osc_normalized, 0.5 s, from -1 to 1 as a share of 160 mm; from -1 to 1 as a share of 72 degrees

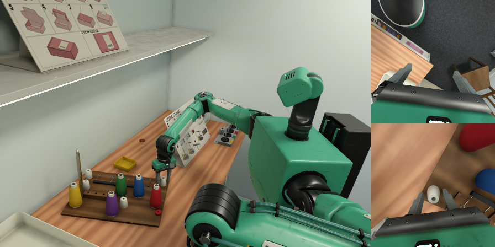R 492 -304 37, 0 0 -100, 86 51 0, 50. L 433 488 385, 0 0 -100, 0 100 0, 110. Base. Camera 515 779 881, -9 -90 -43, -99 6 8

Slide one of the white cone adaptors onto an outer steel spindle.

[-0.001, 0.003, -0.043, 0.000, 0.000, 0.000, 0.10, 0.000, 0.000, 0.000, 0.000, 0.000, 0.000, -1.00, 0.000, 0.000, 0.000]
